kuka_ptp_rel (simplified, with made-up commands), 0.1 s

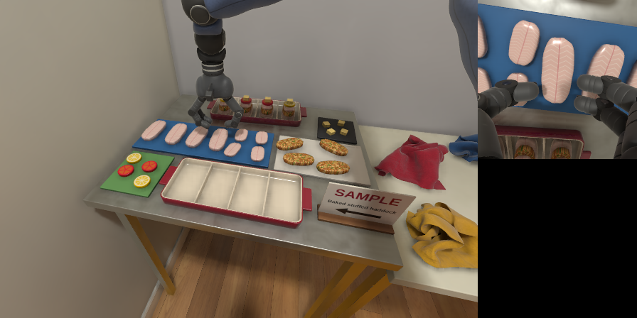R joints 124 12 -118 97 -66 30 94, 763 40 71, 0 -1 -100, 19 98 -1, 46, tips 0 -35 159, 15 33 160, -15 33 160. Torso joints 532. Base. Head -2 41. Camera 140 -6 475, 75 -3 -66, -4 -100 0

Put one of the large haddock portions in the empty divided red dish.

PTP_REL {A1 -0.01, A2 -0.01, A3 -0.07, A4 0.00, A5 0.08, A6 -0.03, A7 0.01}
GRIP(46.1)
